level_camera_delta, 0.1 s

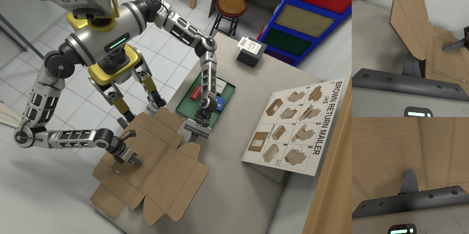R -158 827 89, 53 77 -35, 65 -64 -42, 0. L 65 774 144, -40 39 -83, -90 -1 43, 0. Base. Camera 1702, 1 94 35, 100 -1 0

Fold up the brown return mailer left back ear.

R499515501502500503501 L509520525526491489500 B500500500
